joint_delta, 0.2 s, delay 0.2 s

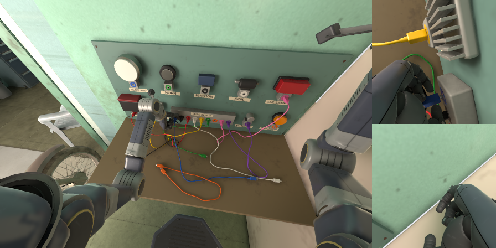R joints 27 73 -15 107 -10 -92 -2, 544 -386 566, 58 -58 -57, 63 -13 77, 25, tips 17 20 106, 16 75 107, 6 44 74, -10 40 66, -21 39 59. L joints 7 32 -9 81 17 -88 117, 610 141 95, 50 -71 -49, 0 -57 82, 12, tips 17 -28 106, 17 -66 108, 6 -44 74, -10 -40 66, -21 -39 59. Torso joints 637. Base. Camera 111 11 655, 64 10 -76, 15 -99 0

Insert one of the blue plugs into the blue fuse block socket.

R500500500500500500500501t500499500i500501500m500500501r500500499l500500499 L501470500542495488504491t501492497i501508497m500500498r500500498l500500498 B500500500
